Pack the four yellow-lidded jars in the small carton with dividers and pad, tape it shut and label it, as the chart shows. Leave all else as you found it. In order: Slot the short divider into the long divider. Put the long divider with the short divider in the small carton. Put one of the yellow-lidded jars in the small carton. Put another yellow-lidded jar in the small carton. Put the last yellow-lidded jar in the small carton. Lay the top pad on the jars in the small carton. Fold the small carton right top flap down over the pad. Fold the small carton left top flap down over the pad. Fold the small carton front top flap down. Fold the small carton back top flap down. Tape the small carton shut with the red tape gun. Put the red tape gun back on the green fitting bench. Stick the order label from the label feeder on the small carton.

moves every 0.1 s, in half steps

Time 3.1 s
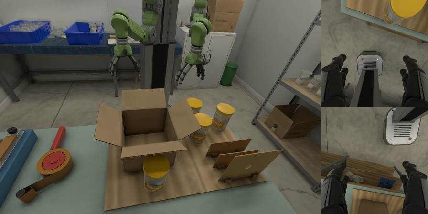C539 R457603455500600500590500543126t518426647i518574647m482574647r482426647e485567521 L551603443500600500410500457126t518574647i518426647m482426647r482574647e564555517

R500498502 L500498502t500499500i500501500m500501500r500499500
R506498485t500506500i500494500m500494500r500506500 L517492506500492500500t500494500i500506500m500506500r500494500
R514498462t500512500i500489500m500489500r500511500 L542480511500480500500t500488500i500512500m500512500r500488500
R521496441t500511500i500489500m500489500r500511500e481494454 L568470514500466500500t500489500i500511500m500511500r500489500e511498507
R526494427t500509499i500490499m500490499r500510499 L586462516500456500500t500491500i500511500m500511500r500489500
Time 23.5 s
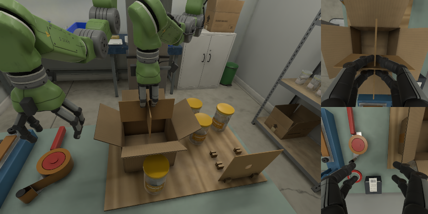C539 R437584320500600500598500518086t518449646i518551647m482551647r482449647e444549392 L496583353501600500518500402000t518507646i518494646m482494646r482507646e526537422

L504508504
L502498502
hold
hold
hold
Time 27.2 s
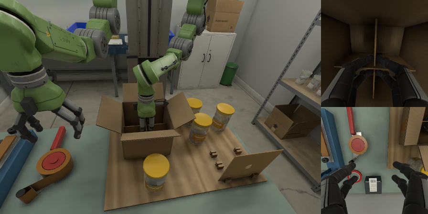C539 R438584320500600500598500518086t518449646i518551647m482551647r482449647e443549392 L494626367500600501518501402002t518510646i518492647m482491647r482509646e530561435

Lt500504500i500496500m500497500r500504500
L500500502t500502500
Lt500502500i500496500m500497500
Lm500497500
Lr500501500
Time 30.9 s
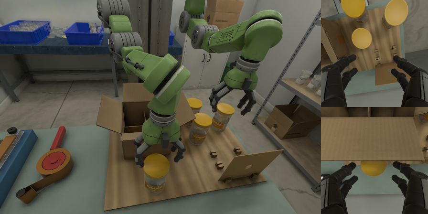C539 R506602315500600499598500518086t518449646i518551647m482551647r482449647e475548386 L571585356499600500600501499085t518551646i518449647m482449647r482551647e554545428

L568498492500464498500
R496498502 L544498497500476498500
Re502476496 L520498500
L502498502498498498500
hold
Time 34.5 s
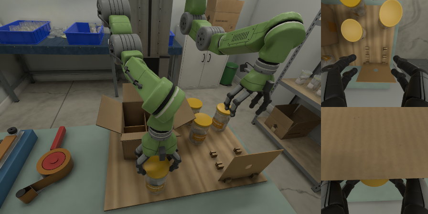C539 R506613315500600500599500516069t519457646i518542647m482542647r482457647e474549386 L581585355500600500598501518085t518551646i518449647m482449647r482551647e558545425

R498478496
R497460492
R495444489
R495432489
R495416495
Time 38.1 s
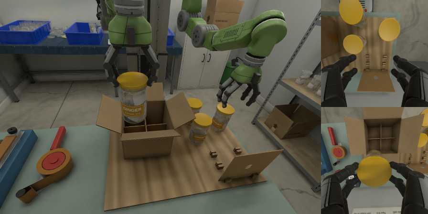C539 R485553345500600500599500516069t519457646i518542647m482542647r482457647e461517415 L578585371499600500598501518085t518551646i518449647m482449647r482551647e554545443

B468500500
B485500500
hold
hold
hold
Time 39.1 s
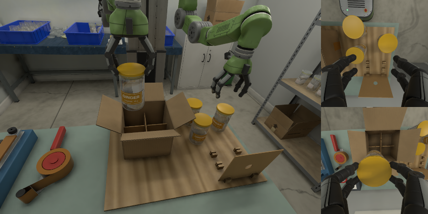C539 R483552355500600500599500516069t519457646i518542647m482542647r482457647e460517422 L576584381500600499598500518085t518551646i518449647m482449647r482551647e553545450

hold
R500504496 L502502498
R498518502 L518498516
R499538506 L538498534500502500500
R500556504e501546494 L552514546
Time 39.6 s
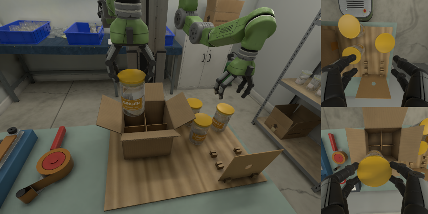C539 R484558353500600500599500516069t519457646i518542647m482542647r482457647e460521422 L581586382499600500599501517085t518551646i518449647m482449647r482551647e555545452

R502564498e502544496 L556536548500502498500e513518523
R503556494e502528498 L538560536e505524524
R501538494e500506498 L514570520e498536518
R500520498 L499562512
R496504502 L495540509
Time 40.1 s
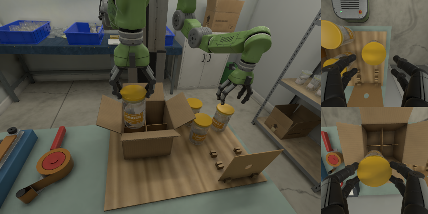C539 R485570351500600501599500516069t519457646i518542647m482542647r482457647e460527422 L589600390500600500599500516085t518551646i518449647m482449647r482551647e555553458

L495518507
L497506506
hold
hold
hold
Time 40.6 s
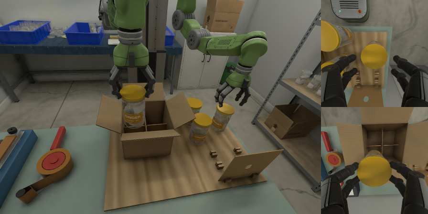C539 R484570352500600500599500516069t519457646i518542647m482542647r482457647e460527423 L588603391500600500599500516085t518551646i518449647m482449647r482551647e555555459

hold
hold
R500498502
hold
hold
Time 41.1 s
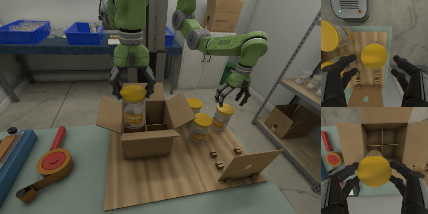C539 R485570352500600500599500516069t519457646i518542647m482542647r482457647e460527422 L588603391500600500599500516085t518551646i518449647m482449647r482551647e555555459

hold
R497518506 L498514504
R493540511500498502500 L497530506
R495558511 L495536507
R497566506 L495532507
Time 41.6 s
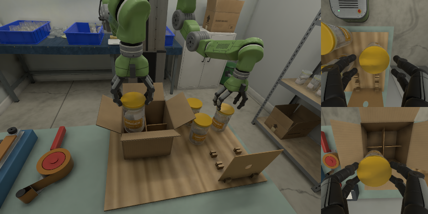C539 R484580353499600501599501517069t519457646i518542647m482542647r482457647e460533424 L588609392500600500599500516085t518551646i518449647m482449647r482551647e554558460

R498570502 L496526504
R498570502498500500500 L498520502t500495500i500502500m500502500r500497500
R502566502498500504500 L498512502t500492500i500508500m500508500r500492500
R504562504497500506500 L498504502t500494500i500511500m500511500r500489500
R506556503497500508500 Lt500494500i500504500m500505500r500495500
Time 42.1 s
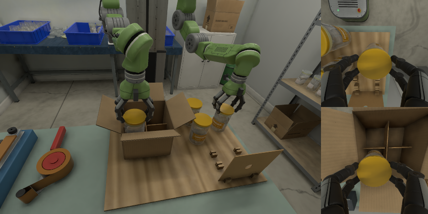C539 R485599353496600500599504517069t519457646i518542647m482542647r482457647e460544425 L588613392500600500599500516073t518545646i518456647m482456647r482544647e554560461

R505552505497500508500 Lt500504500m500500499r500499500
R502540504 Lt500496500i500512499m500511499r500488499
R500530502498500502500 L498494502t500487499i500525496m500525496r500475496
R500522502500500502500 L500470502t500479497i500533493m500532493r500466493
R502516504498500504500 L500442498m500530494
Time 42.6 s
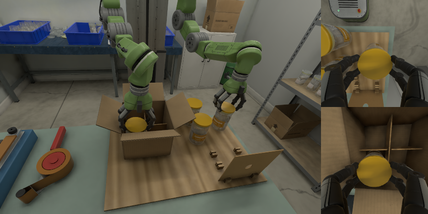C539 R486609353491600499598509517069t519457646i518542647m482542647r482457647e462548426 L588609392500600500599500516069t519544646i518459646m482459646r482544647e554559461

R504514504498500504500i501471494m501471494r501530494 L490420485i500530494
R507514505498500504500i501471494m501471494r501530494 L479410472
Ri501471494m501471494r501530494 L468408469492500497500
Rt499514499i501478497m501478497r501523497 L459412473483500494500
R498500502t500505500i500493500m500493500r500508500 L459410481479502494500
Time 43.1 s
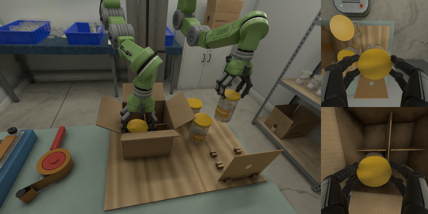C539 R487611353489599498598512517069t518457646i518542647m482542647r482457647e463549426 L581586384503600492599498516069t519543646i518458646m482459646r482543647e553550457

Rt500499500i500501500m500501500r500499500 L465408492479500494500
R500500504t500499500i500501500m500501500r500499500 L474404505479500494500
Rt500499500i500502500m500502500r500499500 L482402514477500493500
Rt500498500i500502500m500502500r500498500 L474406521477500495500
R500498502t500498500i500503500m500503500r500498500 L461416527479500496500
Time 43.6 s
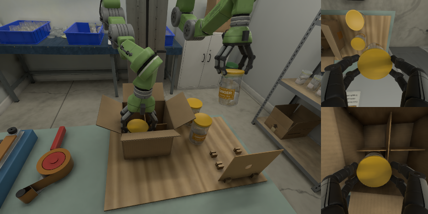C539 R487611354489599498598512517075t519454647i518545647m482545647r482454647e463549426 L574560386509595471598496517069t519543646i518458646m482459646r482543647e549546463

R498490502i500502500m500502500 L436446523484502500500
R498482500m500501500 L414476518489502505500
R494476501 L403494513491502509500
R492468501t500497500i500503500m500503500r500497500 L403502511491502509500
R494454501502500498500t500496500i500505500m500505500 L404504509493502511500
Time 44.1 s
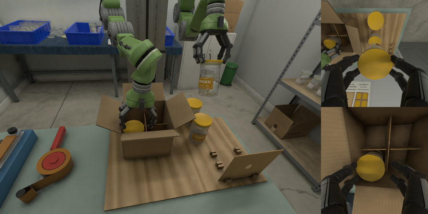C539 R486605353489599498598511517080t519451647i518548647m482548647r482451647e463548426 L550555389505592460599502516069t519543646i518458646m482459646r482543647e542549471

R496438500501500494500i500504500r500497500 L406502505497504512500
R494422501501498490500 L408500503501504512500
R490416499502490486500t500505500i500497500m500498500r500502500 L405500501501502512500
R473432495502476484500t500511500i500491500m500491500r500508500 L405496497505502511500
R457458493500462486500t500513500i500489500m500489500r500511500 L405494493509504511500
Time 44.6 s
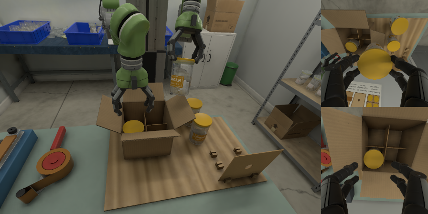C539 R483586352501600499596500529072t519457647i518545647m482546647r482454647e459540425 L525555389494592462598512514069t519543646i518458646m482459646r482543647e537550469

R440480489499448490500t500508500i500488500m500489500r500511500 L405496493507504511500
R428490484495438491500t500505500i500488500m500488500r500511500 L403498495503502510500e473492475
R422498483495434491500t500508500i500488500m500488500r500512500 L400494489509502507500
R422498485495432491500t500511500i500488500m500488500r500512500 L397492484517502504500
R424500485493432491500t500512500i500488500m500487500r500513500 L397502478520502500500
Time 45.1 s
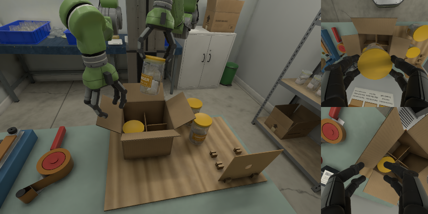C539 R463585348512599499562494578040t519471647i518527647m482528647r482472647e449536425 L497555385489596473598515514069t519543646i518458646m482459646r482543647e529543460

R423498483493432491500t500512500i500487500m500487500r500513500 L400516473520502498500
R423498483493432493500t500512500i500488500m500488500r500512500 L423542475522500495500
R428498484493434493500t500503499i500495498m500495498r500506498 L449564476519500492500
R437502495491442491500t500510496i500485494m500485494r500515494e466496484 L471560477519500492500
R449504508489450491500t500503500i500498500m500498500r500503500e470506497 L488542479517500492500
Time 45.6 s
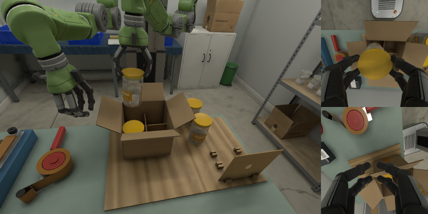C539 R444586344521598501508497600008t519486645i518510644m482511644r482489644e439532420 L480568378496600493599505516069t519543646i518458646m482459646r482543647e517539445

R458506519487460491500t500506499i500492498m500492498r500508498 L499520488509500495500
R465506524485468492500t500510496i500485494m500485494r500515494
R473506527487476493500t500499501i500502501m500502501r500499501
R481504524491484493500i500509504m500508503r500492503
R491504513496492496500m500507503
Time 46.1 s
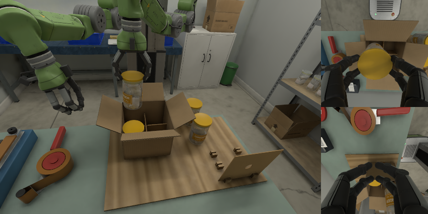C539 R436587349528596496484508598008t519487646i518511646m482512646r482489646e434535426 L480569377498600496599503516069t519543646i518458646m482459646r482543647e515538442

hold
R502500500
R502498502500500500500
hold
hold
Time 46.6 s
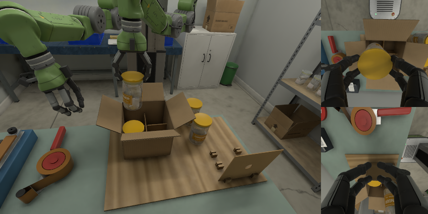C539 R436588348528596497484508598012t519486646i518514647m482513646r482486646e434535426 L480570377498600496599503516069t519543646i518458646m482459646r482543647e515538442

L503498508
R505496505 L505498507
L505496505
hold
hold
hold
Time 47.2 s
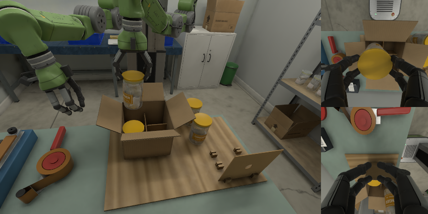C539 R436588349528596497484508598012t519486646i518514647m482513646r482486646e434535427 L481569377498600496599503516069t519543646i518458646m482459646r482543647e515538443

L497512494506500497500
L495526489509500495500e489492473
L497544492e494504487
L500560498e502522504
Re500500496 L502570504e505536507
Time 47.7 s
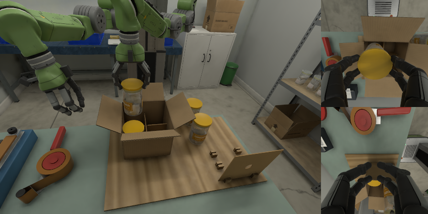C539 R436588349528596497484508598012t519486646i518514647m482513646r482486646e434536427 L480579375500600500599500516069t519543646i518458646m482459646r482543647e514539441

L503572506
L505572505498500504500
L506568503499500506500
L508566503499500508500
L508560503497502510500
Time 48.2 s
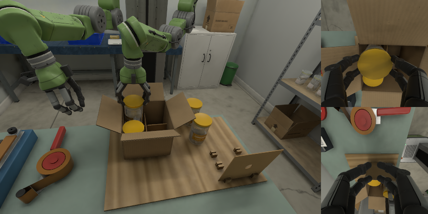C539 R436588349528596497484508598012t519486646i518514647m482513646r482486646e434535427 L481599376496600500599504516069t519543646i518458646m482459646r482543647e517552443

L508548503
L507536505498500504500
L505526505498498504500
L506520503498500504500
L508516503499500506500
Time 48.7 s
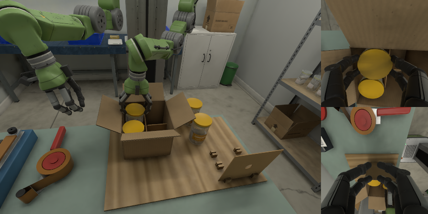C539 R436588349528596497484508598012t519486646i518514647m482513646r482486646e434535427 L482609376491600499598509516069t519543646i518458646m482459646r482543647e520558446

L508514503499500506500
hold
Lt500486499i501523497m501523497r501474496
L502500504t500495500i500508500m500508500r500491500
L504500504t500501500i500499500m500499500r500501500
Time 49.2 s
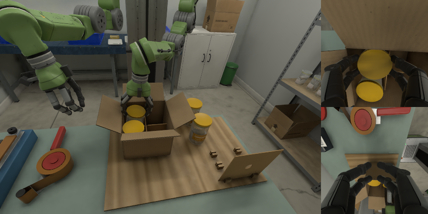C539 R436588349528596497484508598012t519486646i518514647m482513646r482486646e434535427 L483611376489599498598512516071t519544647i518457647m482458647r482544647e521560447

Lt500501500i500499500r500501500
L504500502t500502500i500499500m500499500r500502500
L504500502t500502500i500499500m500499500r500502500
Lt500503500i500498500m500498500r500502500
Lt500502500
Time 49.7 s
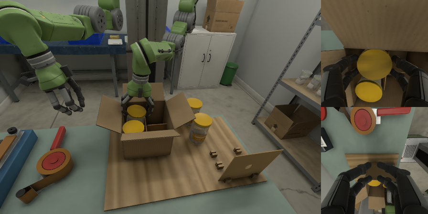C539 R436588349528596497484508598012t519486646i518514647m482513646r482486646e434535427 L483611376489599498598511516077t519547647i518454647m482455646r482547647e521560447

Lt500501500i500499500m500499500
Lt500499500
hold
hold
L500498500
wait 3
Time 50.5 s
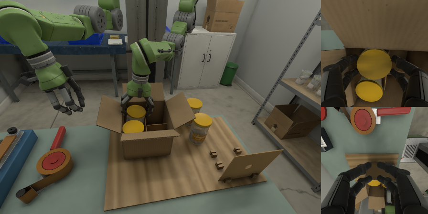C539 R436588349528596497484508598012t519486646i518514647m482513646r482486646e434535427 L483611376489599498598512516077t519547647i518454647m482455646r482547647e521560447

L502492502
L500482502
L496474502
L494466503t500503500i500497500m500496500r500502500
L498448500502500496500t500504500i500495500m500494500r500504500
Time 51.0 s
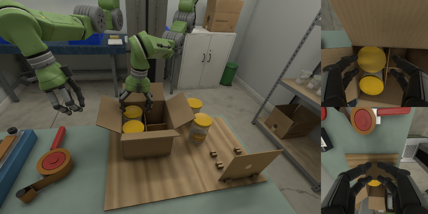C539 R436588349528596497484508598012t519486646i518514647m482513646r482486646e434535427 L482605376489599498598511516080t519549647i518453647m482453646r482548647e521558446

L502432502501500492500
L512416501501506488500
L526412501502514486500
L558434499503530488500
L588466496501548492500
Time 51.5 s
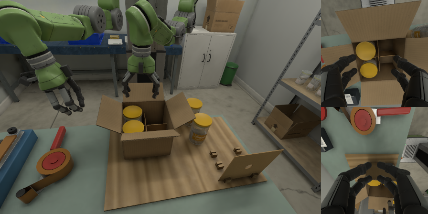C539 R436588349528596497484508598012t519486646i518514647m482513646r482486646e434535427 L491586375499600500600501499085t519551647i518449647m482449646r482551647e520546443

L606488494500556496500
L610496493500558500500
L610500493502560500500
L608500494500560498500
L604500494500560498500
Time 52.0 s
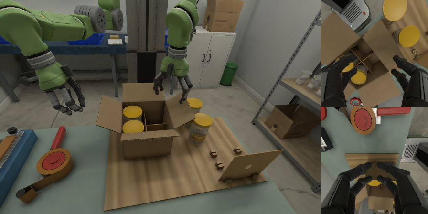C539 R436588349528596497484508598012t519486646i518514647m482513646r482486646e434535427 L520585373499600500584501446085t519551647i518449647m482449646r482551647e532542447

L606500494500558498500
L606498494500558500500
L608500494500558500500
L604512494498558498500
L594528495498552498500
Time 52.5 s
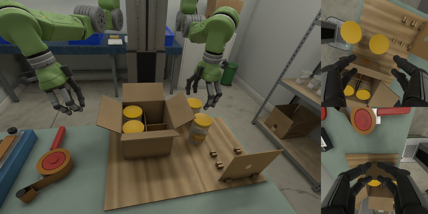C539 R436588349528596497484508598012t519486646i518514647m482513646r482486646e434535427 L549587371499600500544501410085t519551647i518449647m482449646r482551647e543539447

L564554499500536498500e522510497
L532574500500518498500
L510566503
L500546504
L498522502
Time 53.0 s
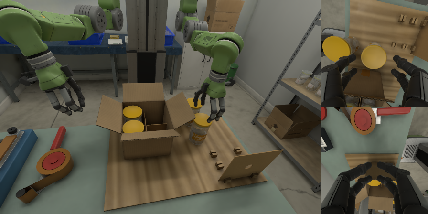C539 R436588349528596497484508598012t519486646i518514647m482513646r482486646e434535427 L555602370500600501533501406085t519551647i518449647m482449646r482551647e546544447

L498506502
hold
hold
L500516504
L499532506
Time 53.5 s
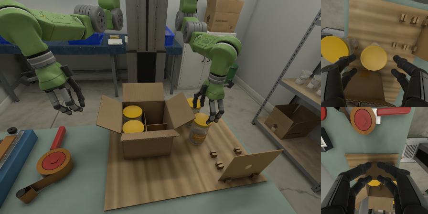C539 R436588349528596497484508598012t519486646i518514647m482513646r482486646e434535427 L555605371500600500533500406085t519551647i518449647m482449646r482551647e546545447

L499538506
L500534504
L500528504
L500522502498500500500t500495500i500502500m500503500r500497500
L500512504t500492500i500508500m500509500r500492500
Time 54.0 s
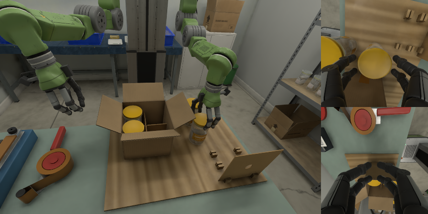C539 R436588349528596497484508598012t519486646i518514647m482513646r482486646e434535427 L555613371500600500533500406082t519548647i518450647m482451646r482549647e545549448

Lt500494500i500511500m500511500r500489500
L500500502t500494500i500505500m500505500r500495500
L500500502t500504500i500500499m500501500r500499500
Lt500496500i500511499m500512499r500488499
Lt500487499i500524497m500525497r500475497
Lt500479497i500532493m500533493r500466493
Li500530494
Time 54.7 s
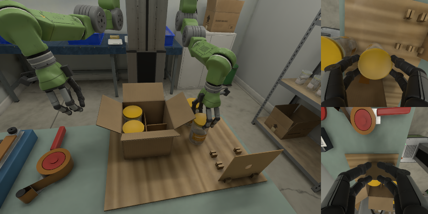C539 R436588349528596497484508598012t519486646i518514647m482513646r482486646e434535427 L555614371500600500533500406068t519543646i518459646m482459646r482543647e545550448

hold
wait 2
L500494502
L500472502
L502446502
R500498504 L502420502
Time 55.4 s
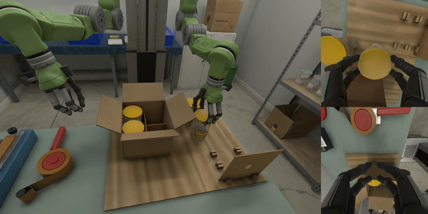C539 R436588349528596497484508598012t519486646i518514647m482513646r482486646e434535427 L555606371500600500533500406068t519543646i518459646m482459646r482543647e545548448

L500404504498500500500
L500398514492498499500
L499398524484494498500
L497398530478480499500
L498400532476462503500
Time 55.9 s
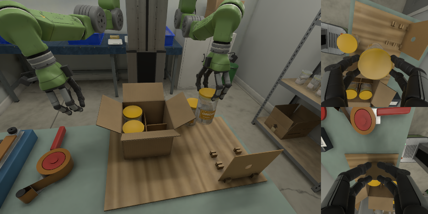C539 R436588349528596497484508598012t519486646i518514647m482513646r482486646e434535427 L555578375502599486543486411068t519543646i518459646m482459646r482543647e544541456

L496402533477448507500
L496404531477442511500
L483416526478438517500
L468432518478436521500
L444456502487438524500
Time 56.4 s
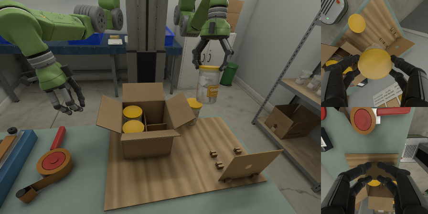C539 R436588349528596497484508598012t519486646i518514647m482513646r482486646e434535427 L549556381503594466585480452068t519543646i518459646m482459646r482543647e543542465

L426476484497442527500
L415488464509446525500
L410490450519452522500e472468415
Re500502498 L407490444524458517500e466452411
L407494444524462513500
